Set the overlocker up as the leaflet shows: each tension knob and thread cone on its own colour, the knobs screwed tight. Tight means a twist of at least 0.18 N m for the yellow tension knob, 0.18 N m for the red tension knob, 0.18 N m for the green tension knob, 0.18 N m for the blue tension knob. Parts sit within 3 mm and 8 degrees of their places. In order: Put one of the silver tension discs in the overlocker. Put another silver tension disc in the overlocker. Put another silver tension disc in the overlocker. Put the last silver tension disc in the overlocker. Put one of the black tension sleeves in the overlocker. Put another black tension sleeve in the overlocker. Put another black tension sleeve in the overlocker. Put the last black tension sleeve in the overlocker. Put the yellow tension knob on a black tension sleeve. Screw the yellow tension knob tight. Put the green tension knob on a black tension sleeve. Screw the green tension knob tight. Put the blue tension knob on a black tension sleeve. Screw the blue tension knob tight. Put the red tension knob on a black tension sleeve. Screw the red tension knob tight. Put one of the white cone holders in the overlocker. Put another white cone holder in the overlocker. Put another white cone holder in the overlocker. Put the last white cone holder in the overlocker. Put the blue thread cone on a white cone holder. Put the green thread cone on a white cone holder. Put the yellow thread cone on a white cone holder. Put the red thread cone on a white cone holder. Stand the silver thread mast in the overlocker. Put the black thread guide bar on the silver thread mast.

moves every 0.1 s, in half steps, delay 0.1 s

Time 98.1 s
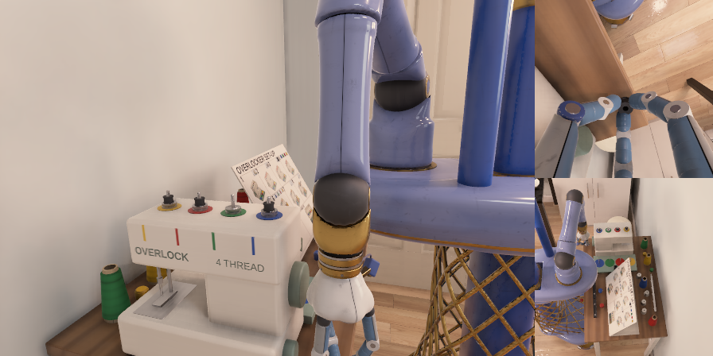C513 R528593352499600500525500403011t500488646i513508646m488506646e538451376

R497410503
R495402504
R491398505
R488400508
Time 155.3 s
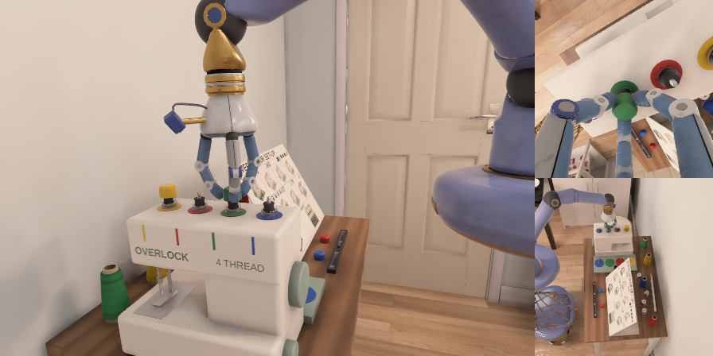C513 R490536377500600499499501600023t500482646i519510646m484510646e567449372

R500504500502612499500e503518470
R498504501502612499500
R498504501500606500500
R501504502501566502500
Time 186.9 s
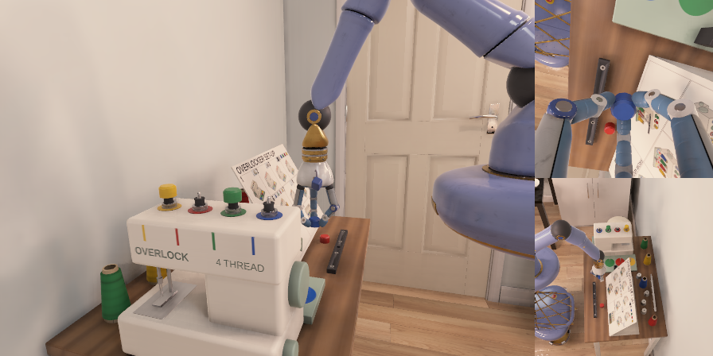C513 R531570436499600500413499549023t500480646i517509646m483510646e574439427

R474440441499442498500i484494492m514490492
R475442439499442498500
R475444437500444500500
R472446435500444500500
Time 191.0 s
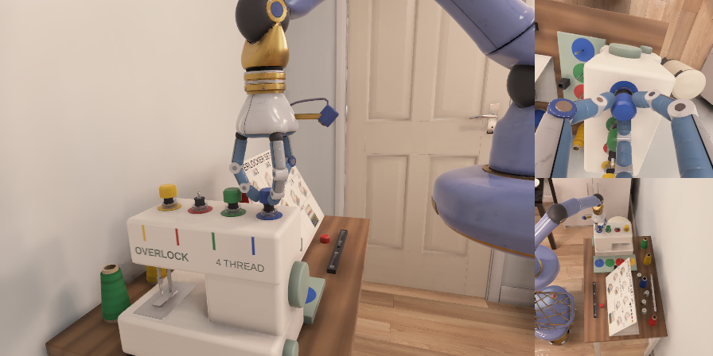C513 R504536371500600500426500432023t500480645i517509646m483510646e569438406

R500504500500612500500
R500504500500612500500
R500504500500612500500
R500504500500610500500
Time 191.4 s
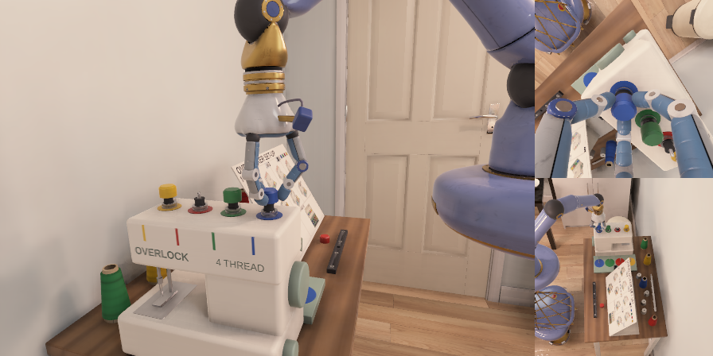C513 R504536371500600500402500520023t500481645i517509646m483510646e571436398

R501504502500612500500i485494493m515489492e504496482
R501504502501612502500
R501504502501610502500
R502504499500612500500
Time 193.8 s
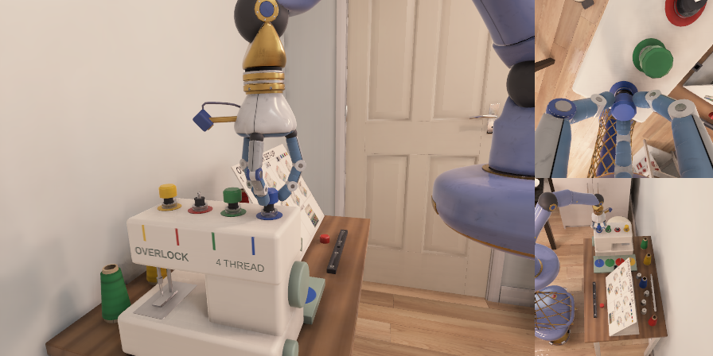C513 R504536371500600500530500595026t500479646i518511646m481510646e574435387

R501502502500408500500t500498500i502501500m498501500
R501498502500392500500t500498500m498501500
R500498500500388500500t500499500
R500498500499386498500i501500500m498501500
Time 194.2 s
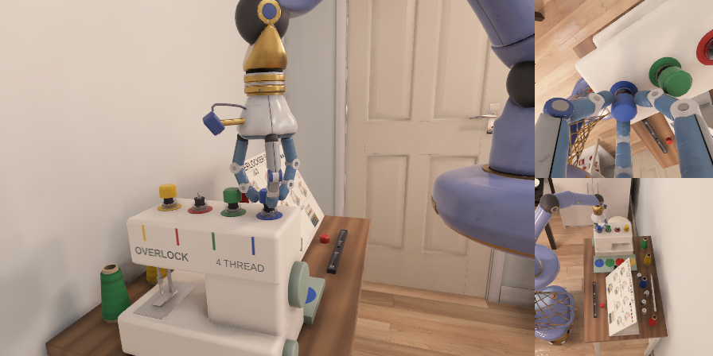C513 R504537371500600500463500593031t500477646i520512646m480511646e573435392

R498500501499388498500t500499500i501501500m499501500
R500500500500386500500i502501500m499501500
R500498500500388500500t500498501m499501500
R500498500500388500500
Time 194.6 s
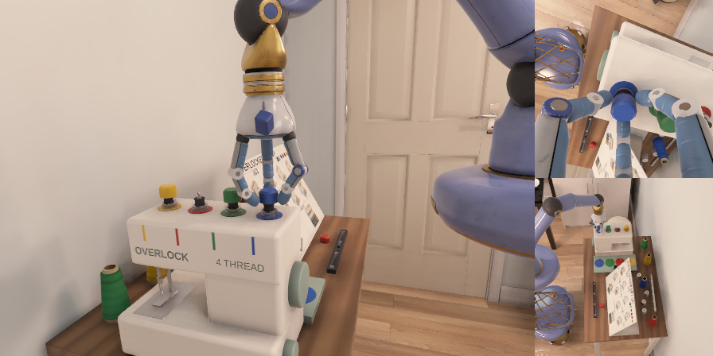C513 R504537371500600500405500532033t500476646i521513646m478512646e571436398

R500500500499386498500
R500500500499388498500e490510533
R500500500500388500500
R501498502500388500500
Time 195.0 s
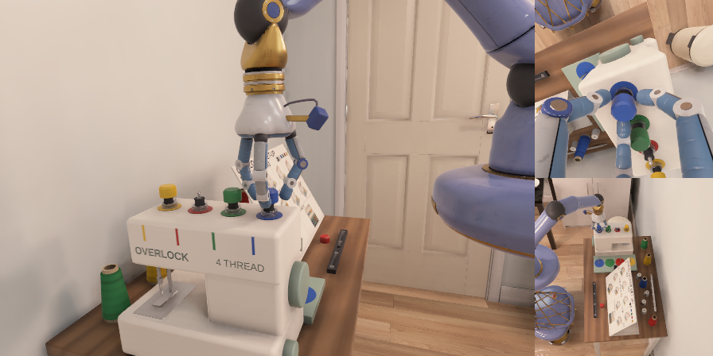C513 R504536371500600500414500450035t500474647i522513646m478513647e570437404

R500498500500386500500
R500500500500388500500
R500500500501388497500
R500500500501388497500e487520532
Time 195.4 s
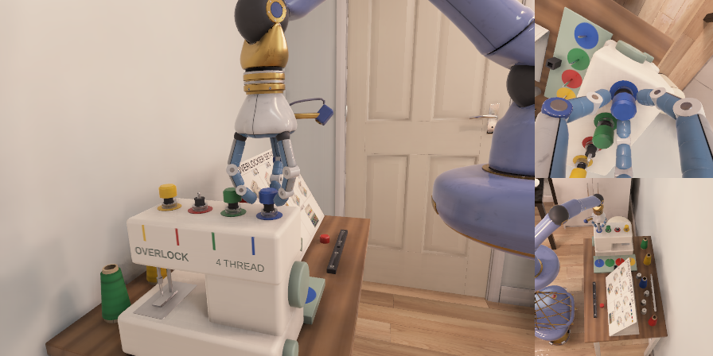C513 R504536371500600500482500402035t500474647i522513646m478513647e568440410

R500500500500386500500
R501500502498386501500
R502498499499386498500
R500500500500390500500
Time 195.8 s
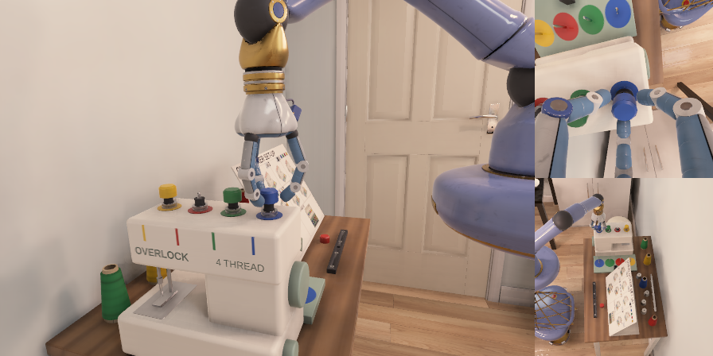C513 R504536372500600500563500422035t500474647i522513646m478513647e565444417

R500500500500388500500
R500498500500388500500
R500498500500386500500e488528527
R500500500500386500500
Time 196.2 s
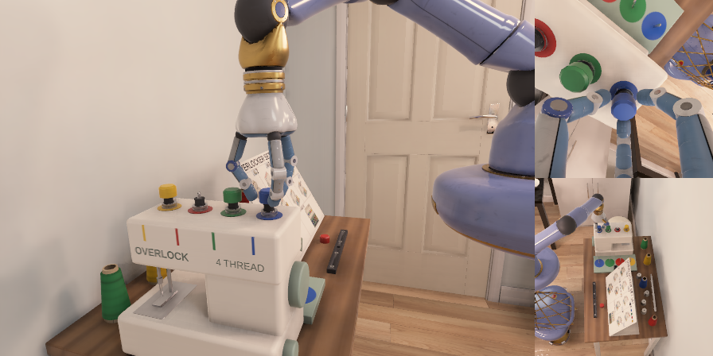C513 R504536371500600500600500497035t500474647i522513646m478513647e563449422

R500500500500396500500
R500500500500436500500
R500500500500476500500
hold
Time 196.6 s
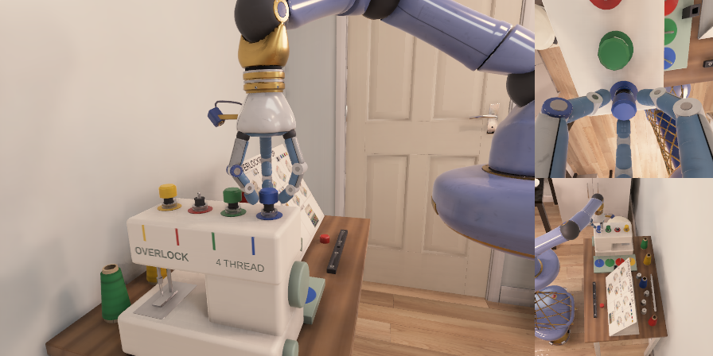C513 R504536371500600500583500555035t500474647i522513646m478513647e562452425

hold
R500500500500506500500t500503500i498499500m502499500
R500500500500510500500t500505500i496498500m504498500
R502500499500510500500t500505500i496498500m504498500
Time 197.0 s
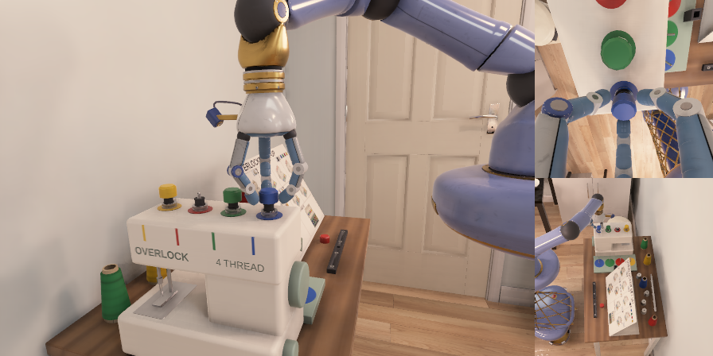C513 R504536372500600500584500554033t500476647i521512646m478512647e562452425

R502500499500510500500t500505500i496498500m504498500
R500500500500510500500t500501500i496498500m504498500
R500500500500518500500i500499500m504498500
R500500500500556500500t500507497i494496497m506496497
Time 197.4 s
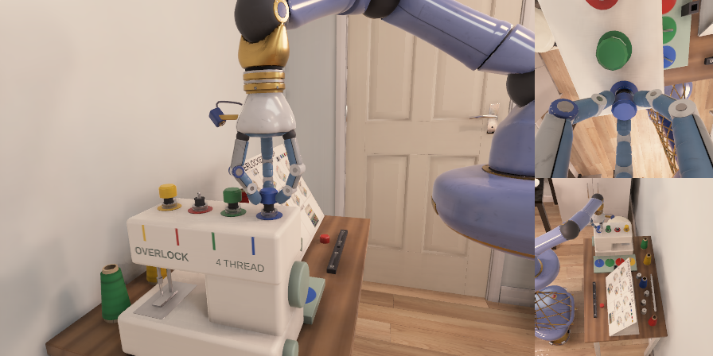C513 R504536371500600500589500546026t500479647i518511647m482511647e563451424

R500500500500594500500t500513495i486493493m513492493
R500500500500610500500t500517492i480491489m518488489e508480480
R502498499500612500500
R502498499500614500500t500515493
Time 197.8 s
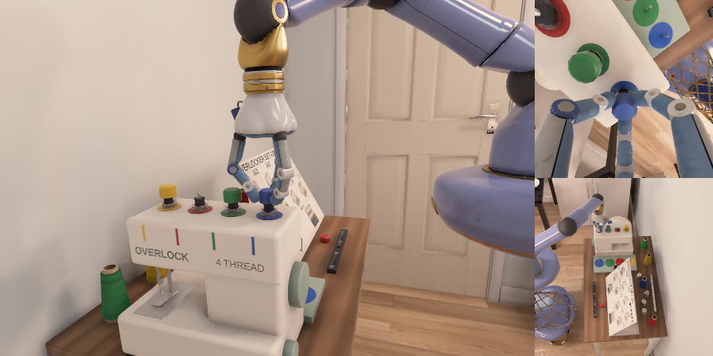C513 R504536371500600500598500479023t500481646i518509646m484511646e564447420

R502498499501614502500i481492490m517487489
R502498499501614502500
R502498499500614500500
R500498500500612500500
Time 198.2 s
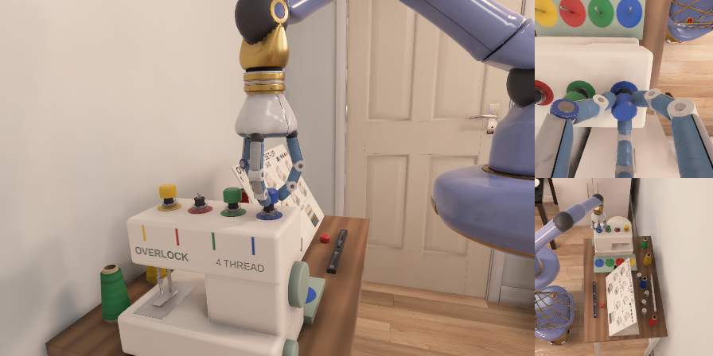C513 R504536372500600500547500412022t500481646i517508646m484510646e567442413

R500498500500612500500i481493490m517487489e507486477
R500498500500614500500
R500498500500612500500
R499498498501614502500
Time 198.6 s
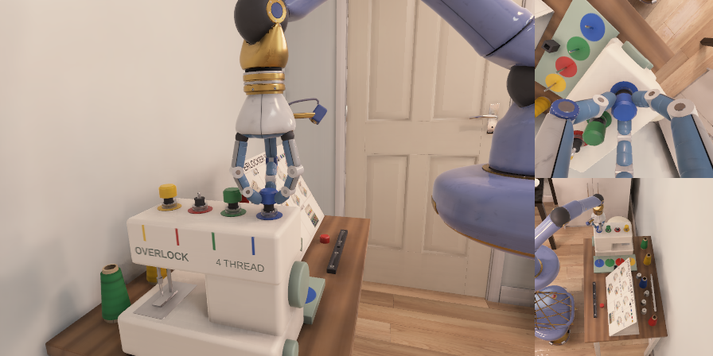C513 R504536372500600500464500407022t500481646i517509646m483510646e568439408

R500498500501612502500i480494490
R500498500500614500500
R500498500500612500500
R500498500501612502500
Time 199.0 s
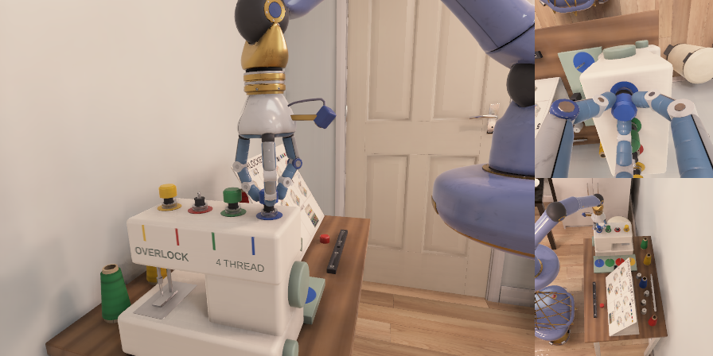C513 R504536371501600500406501467023t500481646i517509646m483510646e570436401

R500498500501614502500
R500498500500614500500
R499498503500614500500
R501498502501614502500e508496480
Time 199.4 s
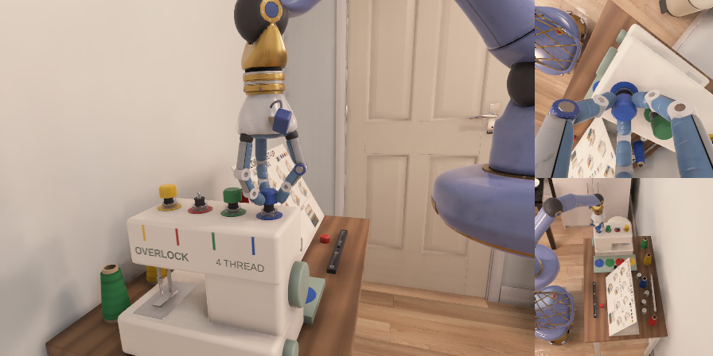C513 R504536371501600500413501550023t500481646i516510646m483510646e572435395

R501498502501612502500
R501498502500612500500
R501498502500614500500
R503498501501614502500
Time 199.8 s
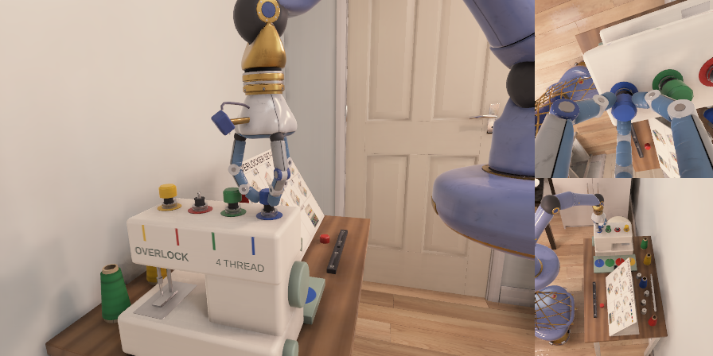C513 R504536371500600500481501598023t500481646i516510646m483510646e573435390

R503498501503606501500
R503498501502564499500
R503498501500522500500
hold
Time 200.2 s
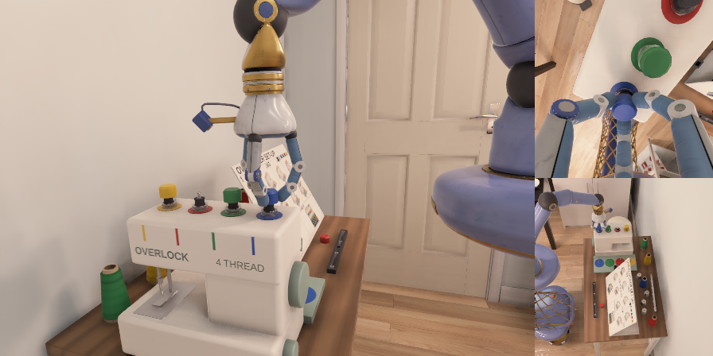C513 R504537371500600500541500591023t500481646i516510646m483510646e574435386

hold
R503498501500494500500t500511495i486495493m514489492
R503498501500490500500t500504499i495498498m505496498
R502498499502488499500t500499500i501500500m500501500
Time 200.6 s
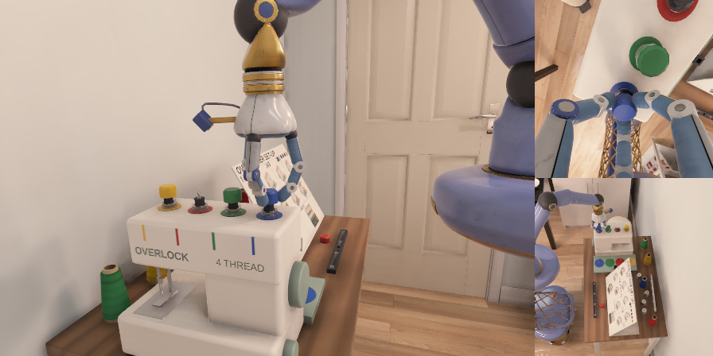C513 R504536371500600500540500592023t500481646i516510646m482510646e574435386

R502498499502478499500t500499500i501501500m499501500
R502498499499442498500t500499500i501501500m499501500
R503500501499406498500t500498499i502501499m499501499
R501500502500390500500t500496499i503501499m497502499
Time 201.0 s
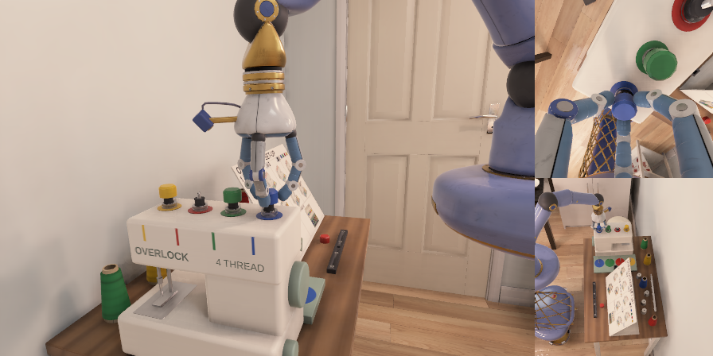C513 R504536371500600500509500600028t500479647i518512646m480511647e574435389

R500500500500386500500i503501500
R500500500500386500500t500498500m498501500
R500500500499386498500
R500500500499384498500t500499501
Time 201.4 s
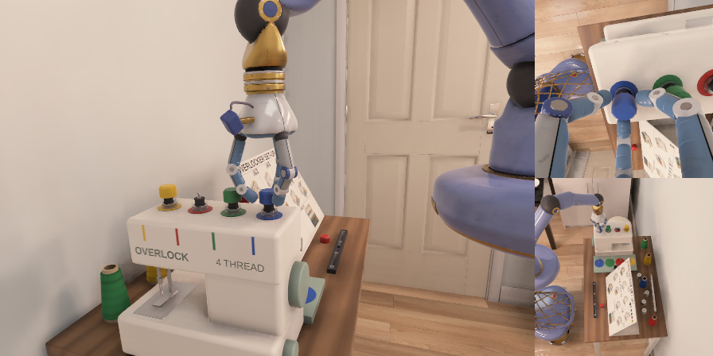C513 R504536371500600500430500572034t500475646i521513646m478513646e572435394

R500500500499386498500i501500501e490506535
R501498502500386500500t500499500
R499498503500388500500
R500500500499388498500
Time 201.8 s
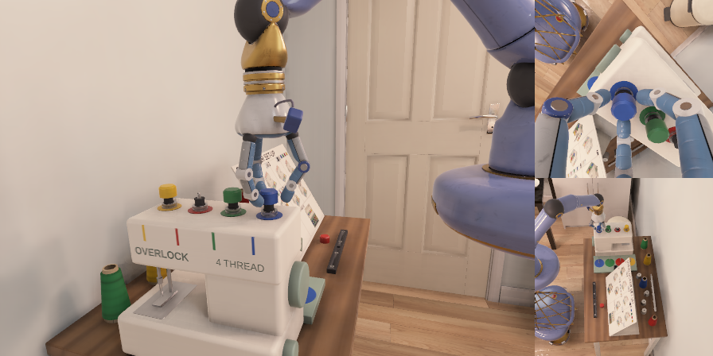C513 R504536372500600500400500492035t500474647i522513647m478513646e571436401

R499500498499386498500
R500500500499386498500
R500500500500386500500
R500500500500388500500
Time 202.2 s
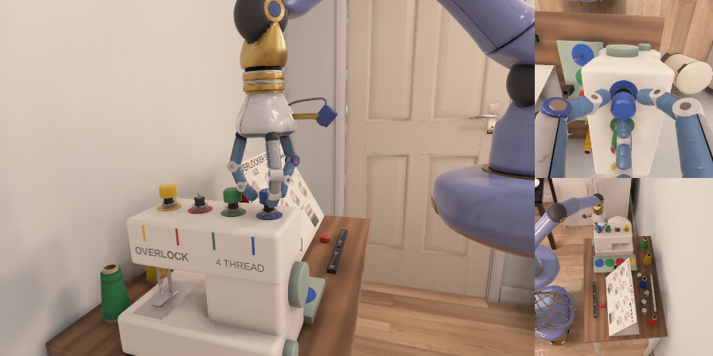C513 R504536371500600500442500419036t500474647i522513647m478513646e569438407

R502500499499388498500e490516533
R500500500499386498500
R500500500500386500500
R500500500500386500500
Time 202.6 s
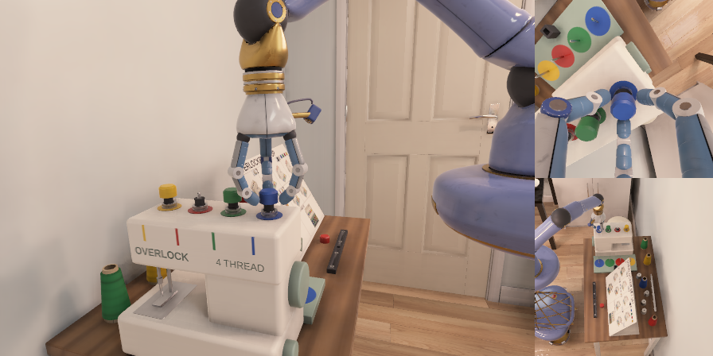C513 R504536371500600500514500401036t500474647i522513647m478513646e567441412

R500500500500386500500
R501500502500388500500
R502500499500386500500e489524529
R502500499500386500500
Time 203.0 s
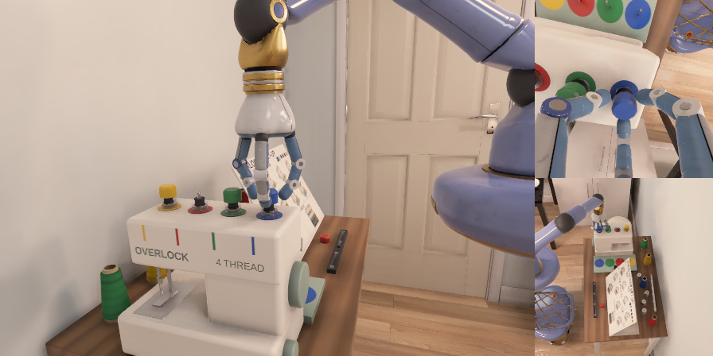C513 R504536371500600500590500456036t500474647i522513647m478513646e564446420

R498500501500388500500
R500500500499386498500
R500500500502394499500
R500500500500436500500
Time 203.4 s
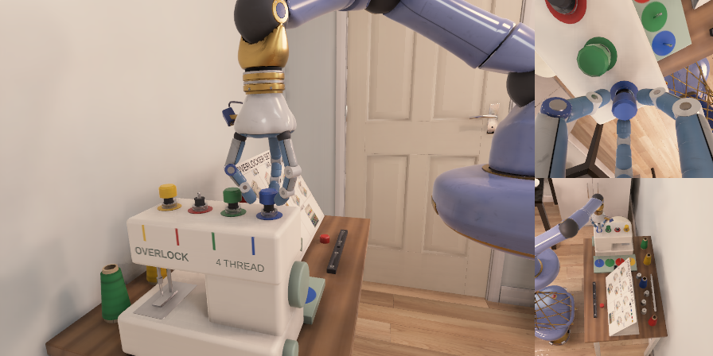C513 R504536371500600500592500539036t500474647i522513647m478513646e562452424

R500500500500478500500
R500500500500496500500
hold
hold
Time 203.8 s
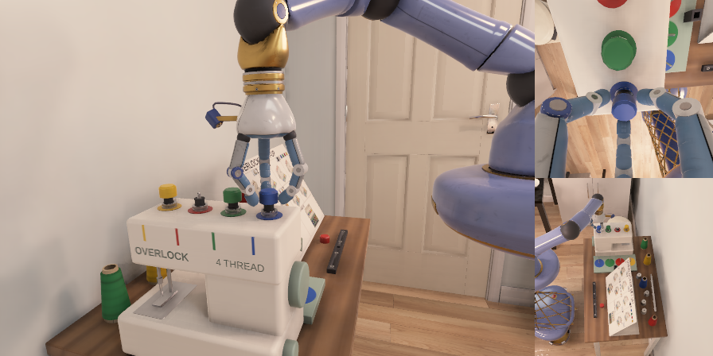C513 R504536371500600500583500556036t500474647i522513647m478513646e562452425

R501500502500504500500t500503500i497499500m501499501
R500500500500508500500t500505500i495497500m503498501
R502500499500510500500t500505500m504498500
R502500499500510500500t500505500i495497500m505497500
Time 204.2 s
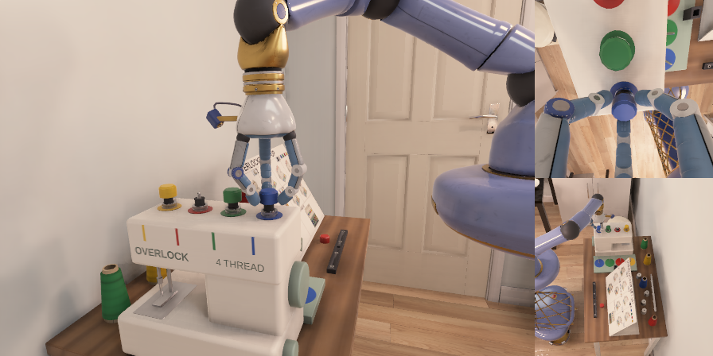C513 R504536371500600500585500552028t500478647i519511647m480511647e562452424

R500500500500512500500t500505500i499500500m505497500
R500500500500520500500t500499500m505497500e501502502
R501500502500556500500t500505497i491495496m507496496
R501500502500594500500t500510495i484492492m512493493
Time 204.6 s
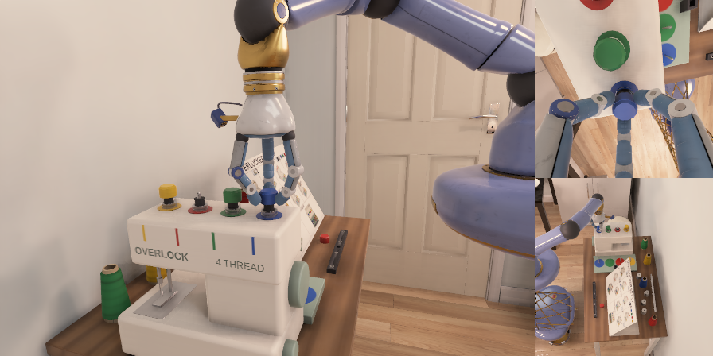C513 R504536371500600500595500531025t500479647i519510647m483510647e562451424

R500500500501610502500t500513494i483491491m513491491
R500498500501612502500t500514494i482492491m515490491
R500498500500614500500t500514494i480491490m516489490
R500498500500612500500t500515493i480491489m518488489
